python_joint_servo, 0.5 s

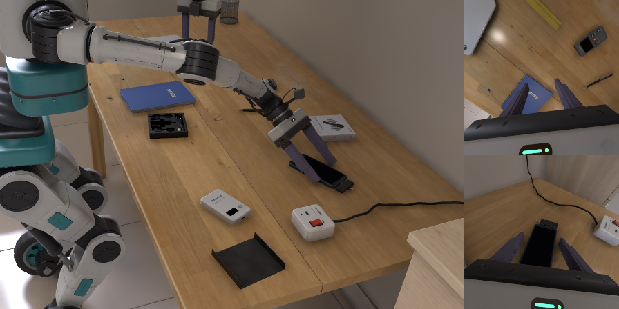R joints 86 28 -124 62 -134 68 116, 673 -428 18, 45 -66 -60, -83 -56 0, 94. L joints 118 21 -126 84 -60 70 99, 517 136 142, 0 0 -100, 77 -64 0, 68. Torso joints 282. Base. Camera -45 -1381 817, 35 75 -55, 92 -38 7
right.servo_j([1.497, 0.482, -2.168, 1.079, -2.333, 1.192, 2.030])
right.gripper.move(0.094)
left.servo_j([2.055, 0.375, -2.203, 1.468, -1.048, 1.225, 1.730])
left.gripper.move(0.068)
torso.move(0.282)
base.move(0.000, 0.000, 0.000)

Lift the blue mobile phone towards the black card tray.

right.servo_j([1.435, 0.334, -2.109, 0.839, -2.220, 1.316, 2.029])
left.servo_j([2.055, 0.375, -2.203, 1.468, -1.048, 1.224, 1.729])
